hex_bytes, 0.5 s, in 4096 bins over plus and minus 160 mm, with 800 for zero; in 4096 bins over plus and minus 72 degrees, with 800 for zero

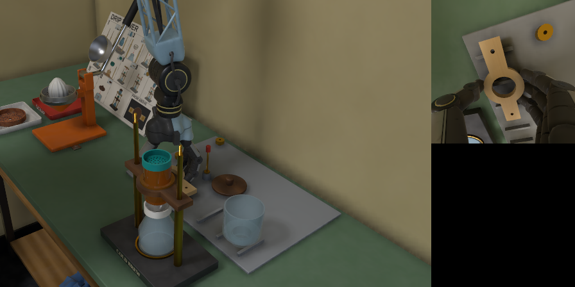R -83 727 1060, -1 100 0, 92 1 39, 78, tips 0 -50 176, 30 42 177, 0 51 178, -30 43 177. Base. Camera 771, 3 51 86, 100 -6 0

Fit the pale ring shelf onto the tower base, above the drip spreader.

7FC7F928A80080080095D8008127FF8008008008007F47FF800800800800800800
